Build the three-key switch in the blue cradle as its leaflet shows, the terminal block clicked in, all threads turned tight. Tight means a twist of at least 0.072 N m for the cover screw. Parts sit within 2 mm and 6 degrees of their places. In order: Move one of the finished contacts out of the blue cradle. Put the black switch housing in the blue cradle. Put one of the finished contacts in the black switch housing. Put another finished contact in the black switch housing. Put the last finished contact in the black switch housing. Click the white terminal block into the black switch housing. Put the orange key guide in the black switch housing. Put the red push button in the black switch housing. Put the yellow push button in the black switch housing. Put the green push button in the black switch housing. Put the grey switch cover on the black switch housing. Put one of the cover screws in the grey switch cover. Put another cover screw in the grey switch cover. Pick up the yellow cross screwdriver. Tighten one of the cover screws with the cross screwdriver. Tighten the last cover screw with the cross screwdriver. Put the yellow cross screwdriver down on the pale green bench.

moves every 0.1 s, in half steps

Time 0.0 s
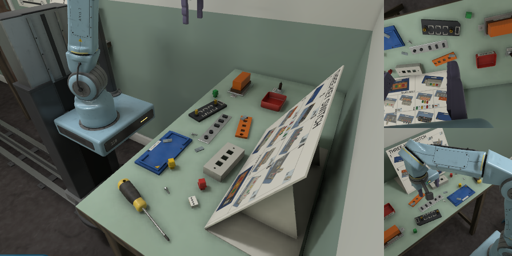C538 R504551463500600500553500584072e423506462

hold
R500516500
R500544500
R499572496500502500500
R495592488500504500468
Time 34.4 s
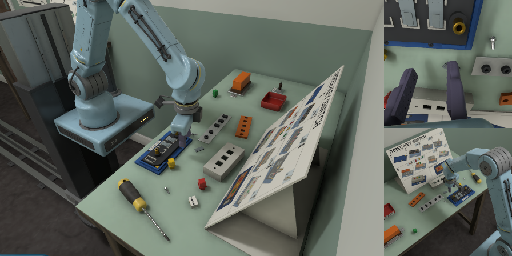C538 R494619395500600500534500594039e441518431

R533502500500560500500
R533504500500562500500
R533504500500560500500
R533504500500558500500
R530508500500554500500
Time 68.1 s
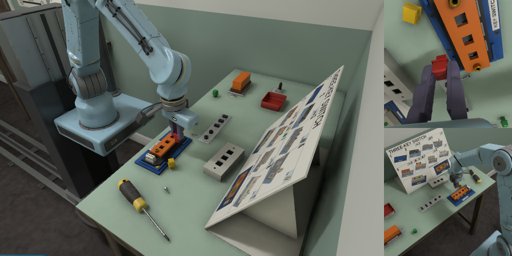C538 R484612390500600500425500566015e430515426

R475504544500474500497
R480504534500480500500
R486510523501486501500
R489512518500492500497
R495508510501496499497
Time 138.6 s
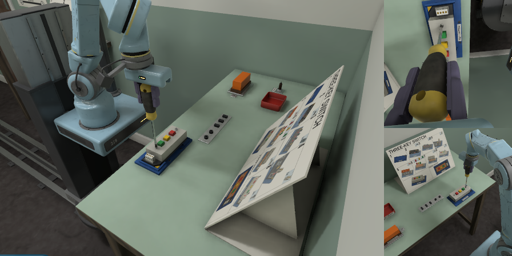C538 R468581383501600500413501549032e427508450

R507506510500576500500
R511506509501594501500
R512506510500602500500
R514506506500604500500e529508517
R517506504500606500500e540512520
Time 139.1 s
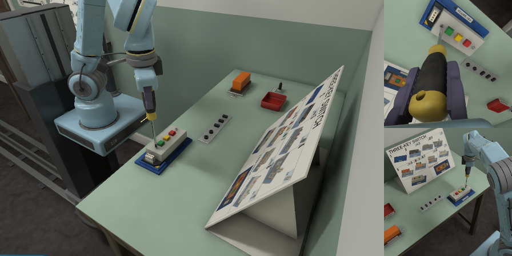C538 R470581385500600501484499599032e432510454

R517506501500612500500e546516521
R516506499499614499500e551520524
R514506495499614499500
R517506492499614501500
R516506488499614501500e576540520
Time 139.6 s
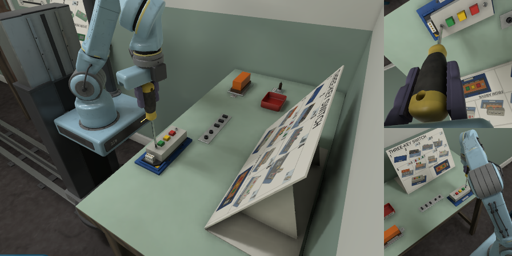C538 R474581384500600501579499562032e446515459

R510506488497614500500e580548519
R508506485497614500500e579552515
R502506485497616500500e578558508
R501506480499616501500e576564501
R498506483497614503500e572566496
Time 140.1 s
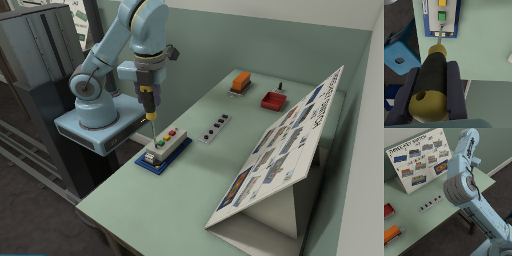C538 R475581380501600501592500461032e466529461

R494506484497616503500e570570493
R488506490496616501500e566572489
R488506490497614503500e560572486
R486508491498616504500e555572480
R485508495498614504500e549572477
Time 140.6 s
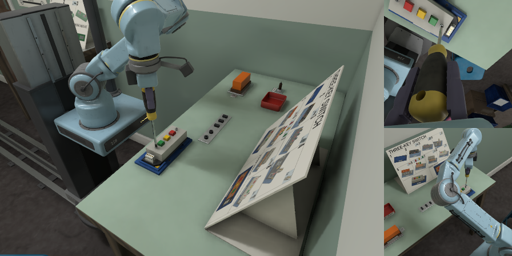C538 R472581377501600501510501400032e481546457

R484506501497600503500e541566479
R489506499498576504500
R493504501498542504500
R499498501498508504500
R500494500498494504500
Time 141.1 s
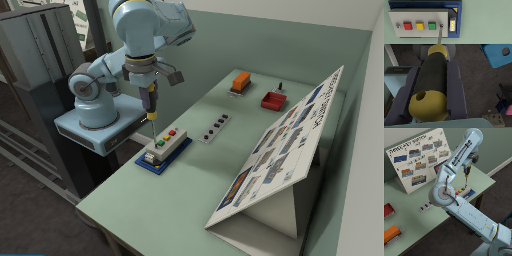C538 R471581378500600500467500406032e487555453

R499490499
R499492501500484500500
R507496502500462500500
R510498502500434500500
R510498499501408499500
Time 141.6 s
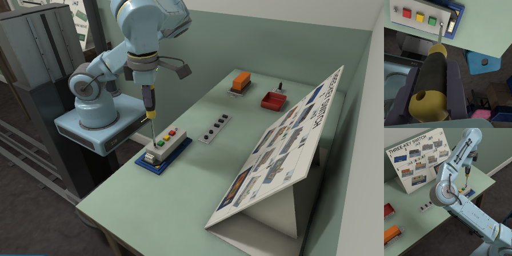C538 R472579378500600500505500400032e483549456

R511496503501394499500e458440519
R514498506500390500500
R512500510500388500500
R511498512501390501500
R509498513501390501500e440442511
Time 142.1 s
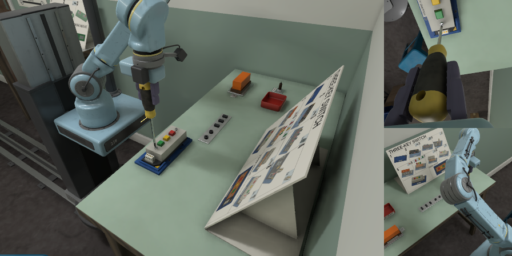C538 R475579379500600500584500446032e469532461

R505498514500390500500e439446507
R501500516500390500500e432446503
R496498517500392500500e428448498
R494498514500392500500e428454492
R490498512500388500500e427458485
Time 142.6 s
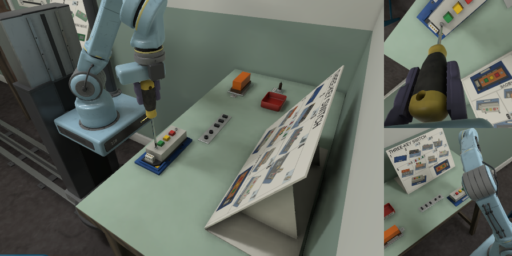C538 R474579384500600500583500555032e451518460

R488500511500390500500e431464481
R487500509500390500500e439470480
R486500505500392500500e446478479
R484498501500390500500e451484479
R485498498500390500500
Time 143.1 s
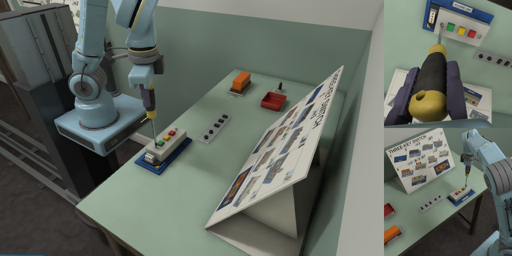C538 R471579385500600500493500600032e434510455

R486500497500394500500
R490500492501396501500
R491498490501398501500
R492500491500406500500
R493502490501424499500e493498493
